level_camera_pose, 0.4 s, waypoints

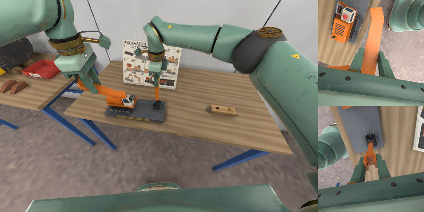R -9 333 420, 0 100 0, 15 0 99, 25. L -222 245 288, 1 100 1, 6 0 -100, 31. Base. Camera 555, 0 78 63, 100 0 0
R498583355500600500515500599025 L444561322501600501506500400031 B500500500

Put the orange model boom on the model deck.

R498583355499600500515500599000 L445561322501600501506500400021
